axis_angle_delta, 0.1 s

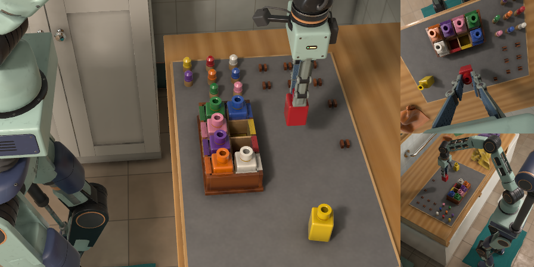R 583 -27 185, 2 0 -100, 3 100 0, 23. Base. Camera 333 -857 1037, 5 65 -76, 100 -8 0

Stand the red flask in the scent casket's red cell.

position: -5.0 -1.2 1.2; rotation: 0.05 0.71 0.71 0.7; gripper: 1.3
